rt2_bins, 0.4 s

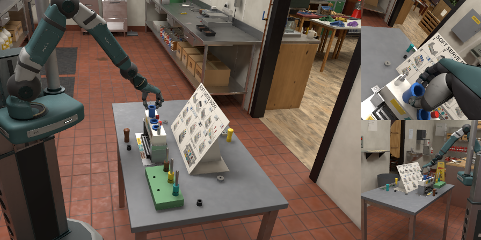R 227 504 1049, -1 4 -100, 38 92 3, 32, tips 16 23 124, 22 69 125, 4 71 125. Base. Camera 1157 -431 1714, -55 68 -49, 75 65 7

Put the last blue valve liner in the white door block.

0 128 128 120 128 128 128 208 128 128 128 128 128 128 128 128 128 128 128 128
